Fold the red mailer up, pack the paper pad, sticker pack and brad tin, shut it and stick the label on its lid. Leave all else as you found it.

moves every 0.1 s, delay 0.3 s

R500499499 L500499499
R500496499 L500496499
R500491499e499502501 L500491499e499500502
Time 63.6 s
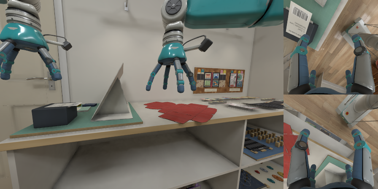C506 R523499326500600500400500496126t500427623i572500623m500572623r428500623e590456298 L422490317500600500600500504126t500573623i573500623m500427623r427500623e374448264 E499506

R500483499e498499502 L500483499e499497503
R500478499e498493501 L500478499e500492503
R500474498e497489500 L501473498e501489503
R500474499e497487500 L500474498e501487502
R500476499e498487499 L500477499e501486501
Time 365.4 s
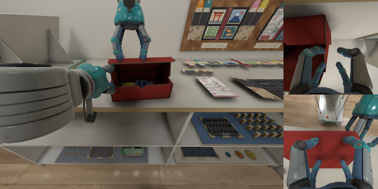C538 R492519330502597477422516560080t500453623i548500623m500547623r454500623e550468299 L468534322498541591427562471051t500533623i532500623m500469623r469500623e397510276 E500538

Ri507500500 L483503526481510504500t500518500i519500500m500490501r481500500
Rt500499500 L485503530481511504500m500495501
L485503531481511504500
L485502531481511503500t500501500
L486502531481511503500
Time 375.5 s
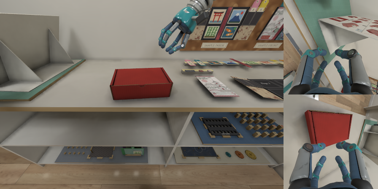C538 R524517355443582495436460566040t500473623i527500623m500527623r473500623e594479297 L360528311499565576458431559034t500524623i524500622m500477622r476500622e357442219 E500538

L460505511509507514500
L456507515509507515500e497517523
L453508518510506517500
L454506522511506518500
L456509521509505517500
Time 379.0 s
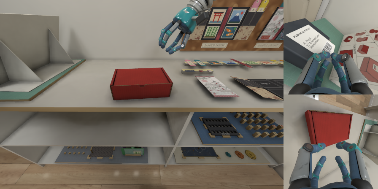C538 R524517355443582495436460566040t500473623i527500623m500527623r473500623e594479296 L317536338491537592509408538006t500508623i510500624m500489624r489500624e358467248 E500538

Lr508500496
Lt500498498m500508496
Li494500497
hold
L499498499
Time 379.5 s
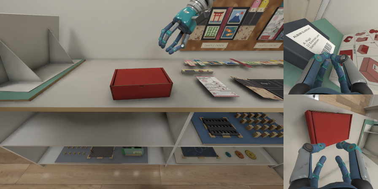C538 R524518355443582495436460566040t500473623i527500623m500527623r473500623e594479296 L317536338491537592508408538003t500506622i508500623m500490624r490500623e358467248 E500538

L499495499
L498492499
L497491499
L497491498
L497491498i495500497
L497490499
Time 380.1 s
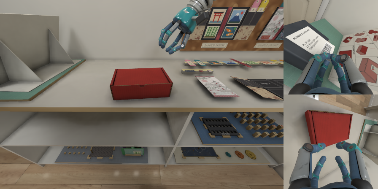C538 R524518355443582495436460566040t500473623i527500623m500527623r473500623e594479296 L317534338491537592508408538003t500506622i508500623m500490624r490500623e357467248 E500538

L493487499
L490483499r506500497
L487483498t500494497i489500494m500512494r511500494
L486483498t500490494i483500490m500517490r515500491
L487483499r516500490
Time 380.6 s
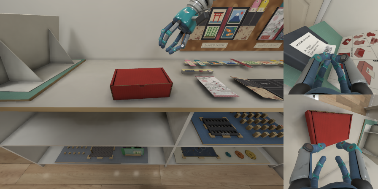C538 R524518355443582495436460566040t500473623i527500623m500527623r473500623e594479296 L314529338490537592508408538001t500506622i508500623m500492623r492500623e357464247 E500538

L488483498t500490494
L487482498r515500491
L488483499m500515490
L493490499
hold
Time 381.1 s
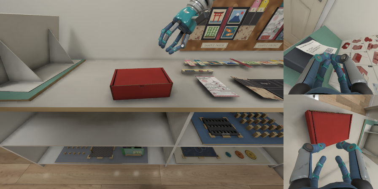C538 R524518355443582495436460566040t500473623i527500623m500527623r473500623e594479296 L307520337490537592508408538000t500506622i507500623m500494623r493500622e357462247 E500538

L500498499
hold
L500497499
L500493496499501504500
L501487493499503507500
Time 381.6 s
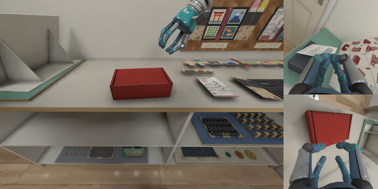C538 R524518355443582495436460566040t500473623i527500623m500527623r473500623e594479296 L305517337490537592508408538000t500506622i507500623m500494623r493500622e358461247 E500538

L501484492499504508500
L502484490499504509500
L510487478497504510500
L520489466495505510500
L529491462494505509500
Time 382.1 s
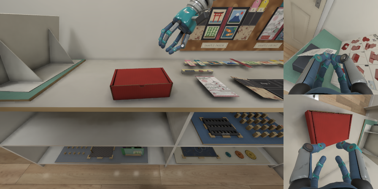C538 R524517355443582495436460566040t500473623i527500623m500527623r473500623e594479297 L305512335491538592519410539000t500506622i507500623m500494623r493500622e357457244 E500538

L534495466494504508500t500490494i483500490m500516489
L539499473493504506500t500488493i481500488m500519487r517499489
L542501477493504505500t500490494i483500489m500516489r515499491
L544501479493503504500i484500490m501515490r514499491
L545501481493503503500r514499491
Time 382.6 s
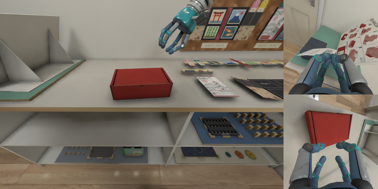C538 R524517355443582495436460566040t500473623i527500623m500527623r473500623e594479297 L318509319490545589537419545000t500506622i507500623m500494622r493500622e356445223 E500538

L546502487493504503500r514499491
L548503492494505502500m501516490r514499492
L549503495494505501500m501516490r514499492e501505489
L549503496494504502500m501516490r514499492e500503495
L548503496494504502500m501516490r514499491e499502499
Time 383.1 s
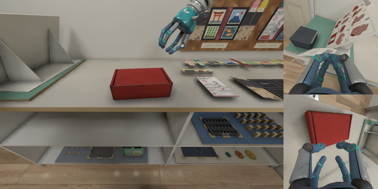C538 R524517355443582495436460566040t500473623i527500623m500527623r473500623e594479297 L342510310492556583546428553000t500506622i507500623m500494623r493500622e359441207 E500538

L548502496494505501500m501516490r514499491e499503503
L548502498495507501500m501516490r514499491e498502508
L548501501497509500500m501516490r514499492
L548500503499510500500m501516490r514499492
L548501503499510500500m501516489r514499491
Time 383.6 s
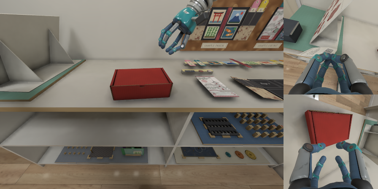C538 R524518355443582495436460566040t500473623i527500623m500527623r473500623e594479297 L368512308497564577552436556000t500506622i507500623m500494623r493500622e359443204 E500538

L548501502498510500500m501516489r514499491
L547500503499510500500m501516489r514499491
L547500506501512499500m501516490r514498492
L546500509502515499500m501516490r514498492
L545499511503516498500m501516490r514498492
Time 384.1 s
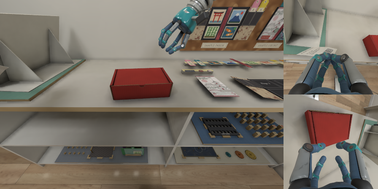C538 R524517355443582495436460566040t500473623i527500623m500527623r473500623e594479297 L395513309510567574562438548000t500506622i507500623m500494622r493500622e357444213 E500538

L546499512504516498500m501516489r514498491
L545499512504516498500m501516489r514498491
L546499512504516498500m502516489r514498491
L546499512504516498500m502516490r514498492
L546499512504516497500m502516490r514498492
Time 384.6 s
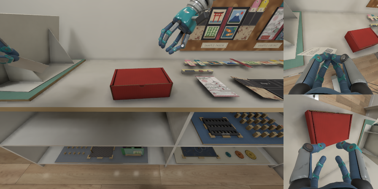C538 R524517355443582495436460566040t500473623i527500623m500527623r473500623e594479297 L420513315532562571571434526000t500506622i507500623m500494622r493500622e357443232 E500538

L546499511504515496500m502516490r514498492
L545498512505515496500m502516489r514498491e508526531
L545498512505515496500m502516489r514498491e510529530
L545499512504514495500m502516489r514498491e514528531
L546499512504514495500m502516490r514498492e517527532
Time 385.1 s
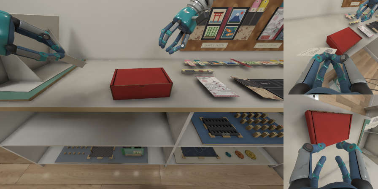C538 R524517355443582495436460566040t500473623i527500623m500527623r473500623e594479296 L446514322555555563571430500000t500506622i507500623m500494622r493500623e361449253 E500538

L545499512505514496500m502516490r514498492e520525530
L540501509504513496500m502516490r514498492e521521527
L534502506502511497500m502516489r514498491e519516522
L530504504501510497500m502516489r514498491e519512520
L531504504502510497500m502516489r514498491
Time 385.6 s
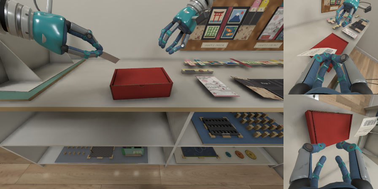C538 R524517355443582495436460566040t500473623i527500623m500527623r473500623e594479296 L470513329574546549562425476000t500506622i507500623m500494622r493500623e369463270 E500538

L531505504502510498500m502516490r514497492
L531504505501510498500m502516490r514497492
L530504505501510497500m502516490r514497492
L528503504502509497500m502516489r514497491
L517502502501505499500m502516489r514497491
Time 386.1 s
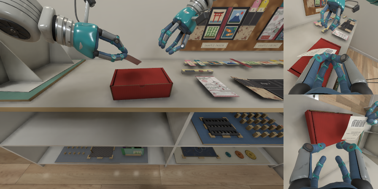C538 R524518355443582495436460566040t500473623i527500623m500527623r473500623e594479296 L488517331584541535552423463000t500506622i507500623m500494622r493500622e381468282 E500538

L506500500m502516489r514497491
L500498498500500500500m503516490r514497492
Lm503516490r514497492
R499499499 L500499500m503516490r514497492
R493501499 L500505501m503516489r514497491
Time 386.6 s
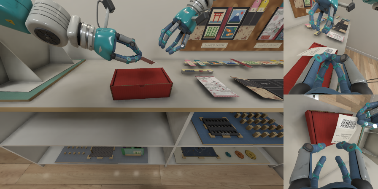C538 R524518355443582495436460566040t500473623i527500623m500527623r473500623e594479296 L497518333589538527546422457000t500506622i507500623m500494622r493500622e392466290 E500538

R485503498 L500510501500499500500m503516489r514497491
R481504498 L499513501m503516489r514497491
R481505498 L500513501m503516490r514497492
R482505499 L500512501500499500500m503516490r514497492
R481505498 L500512500m503516490r514497492
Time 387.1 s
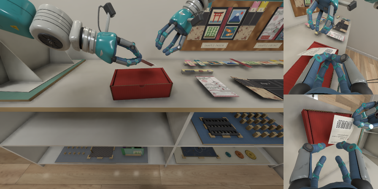C538 R520519354443582495436460566040t500473623i527500623m500527623r473500623e592480297 L497521334588538528546422458000t500506622i507500623m500494622r493500622e392468290 E500538

R481505498 L499513498500499500500m503516489r514497491
R482505498 L499512496500499500500m503516489r514497491
R483506498 L498513496m503516489r514497491
R484508498 L498512496501499500500m503516490r514496492
R486511497 L499512497m503516490r514496492
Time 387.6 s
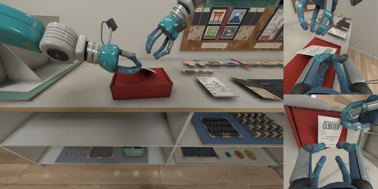C538 R510522354443582495436460566040t500473623i527500623m500527623r473500623e585481298 L497529334588538529547422459000t500506622i507500623m500494622r493500622e393475289 E500538

R487512496 L500512496m503516490r514496492
R487513496e491503500 L500507498m503516489r514496491
R487512496 Lm503516489r514496491
R492506497 Lm503516489r514496491
Lm504516490r514496492
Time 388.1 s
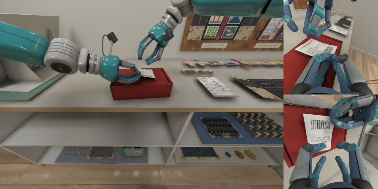C538 R502528353443582495436460566040t500473623i527500623m500527623r473500623e578484299 L496536332588538530548422458000t500506622i507500623m500494622r493500623e392483287 E500538

Lm504516489r514496492
Lm504516489r514496492
R500499500 Lm504516489r514496491
R501503501 Lm504516489r514496491
R502506501500499500500 Lm504516489r514496492
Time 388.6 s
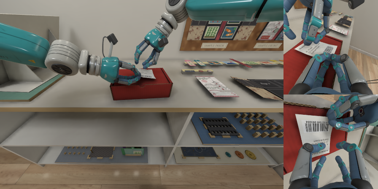C538 R499532352443582495436460566040t500473623i527500623m500527623r473500623e576485298 L496537333588538530547422458000t500506622i507500623m500494622r493500623e392484287 E500538

R502509500 Lm504516489r513496492
R501509499 Lm504516489r513496492
R500509499 Lm504516489r513496492
R500509499 Lm504516489r513496492
R500509499 Lm504516489r513496492
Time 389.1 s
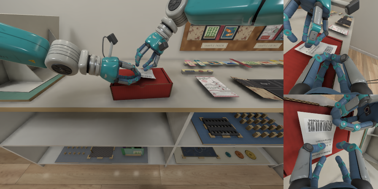C538 R500535353443582494436460565040t500473623i527500623m500527623r473500623e575486298 L496536333588538530547422458000t500506622i507500623m500494622r493500622e392484287 E500538

R500510499 Lm504516489r513496492
Rt500497501r498500501 Lm504516489r513496492
Rt500495502r496500502 L500499499m504516489r513496492
R500507498t500494502r495500502 Lm504517489r513496492
Rt500493503r494500503 Lm504517489r513496492
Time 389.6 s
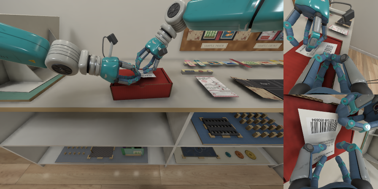C538 R500538353443582495436459565036t500477622i527500623m500527623r477500622e574488298 L496536333588538530548423458000t500506622i507500623m500493622r493500622e392484287 E500538

Rr493500503 Lt500493496i488500493m502513492r510497494
Rt500492503r492500503 L500498499t500498499i496500498m501505498r504499498
Rt500491503r491500503 L500497499t500501500i501500500m500499500r499500500
Rt500490503 L500497500t500502500i502500500m500498500r498500500
Rt500489503r490500503 L500497500t500503499i503500499m500497499r497500499
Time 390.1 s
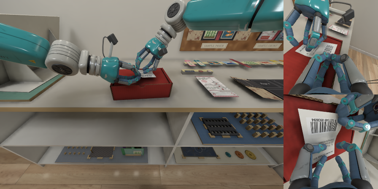C538 R500538353443582495436459565036t500477622i527500623m500527623r477500622e574488298 L496537333588538530548423458000t500506622i507500623m500493622r493500623e392484287 E500538

Rr489500503 L498497500t500504500i503500500m500496500r496500500
Rt500488504r488500503 L496496499t500508500i507500500m500492500r493500500
Rt500487504r487500504 L492497498t500507501m500492500r494500501
Rt500486504 L487497497i505500500m500492499
R501508498t500486504r486500504 L483497496
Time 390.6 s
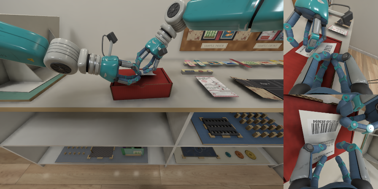C538 R500538353443582495436459565037t500477622i527500623m500527623r477500622e574488298 L496535332588537530547422458009t500510622i511500623m500488623r489500622e392483287 E500538

Rt500485504 L481497494
Rt500485503r486500503 L477494493m500504497r499500500
Rr486500503 L472492490t500505500i505500500m500505496r495500500
L466487487t500512500i511500500m500501495r488500500
Rt500487502 L460483485m500505493
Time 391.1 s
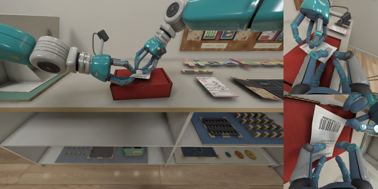C538 R498538352442581494436459565039t500475623i527500623m500527623r475500623e573488298 L490534330588537530547423458032t500516623i517500623m500471626r484500623e387481285 E500538

Rr487500503 L457478486m500503496
L459477488t500502500m500500501
L462478488499500500500
Rr486500503 L465480489i501500500m500500502
L471485491
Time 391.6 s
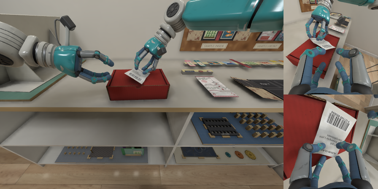C538 R499538353442581495436459565040t500473623i527500623m500527623r474500623e573488298 L471526324588537530547423458042t500528623i527500623m500472621r473500623e375468277 E500538

L477489493
Rt500487503 L488494496
hold
hold
Rt500488503
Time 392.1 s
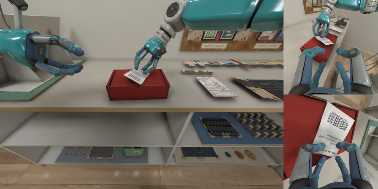C538 R499538353442581495436459565040t500473623i527500623m500527623r473500623e573488298 L455518318588537530547422459043t500528623i528500623m500472623r472500623e367453265 E500538

L500499501
Rr486500502
hold
Rt500489503r485500502
hold
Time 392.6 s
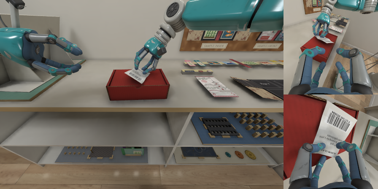C538 R499538353442581495436459565040t500473623i527500623m500527623r473500623e573488298 L455517318588537530547422458043t500528623i528500623m500472623r472500623e367453264 E500538

hold
Rr486500503
Rt500489503
hold
hold
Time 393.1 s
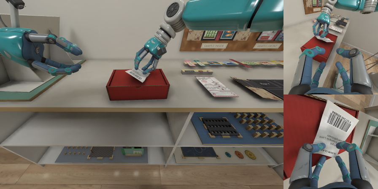C538 R499538353442581495436459565040t500473623i527500623m500527623r473500623e573488298 L455517318588537530547422459043t500528623i528500623m500472623r472500623e367452264 E500538

Rt500490503 L504501513500504501500t500498500i498500500m500502500r502500500
L508502525500508502500t500497499i495500499m500505499r505500499
L511502531500510502500t500488495i483500493m500517493r518500493e530490535
L511503530499511502500t500497499i496500499m500504499r504500499e532494534
L512503529499512502500t500490496i486500494m500514494r514500494e533500532
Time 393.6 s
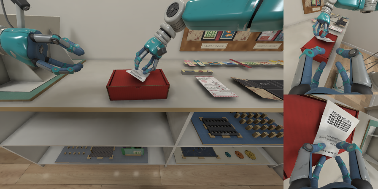C538 R499538353442582495436459565040t500473623i527500623m500527623r473500623e574488298 L456518322589538527546423456041t500527623i527500623m500473623r473500623e368452267 E500538

L514504527500512502500t500504503i506500504m500494504r493500504e534504530
L516506525500514502500t500498500i496500499m500504499r504500499e536509529
L518508522500515502500t500506503i509500504m500491504r491500504e540514529
Rt500491503 L519510517500515502500e541514525
L519509511500515501500e539516521
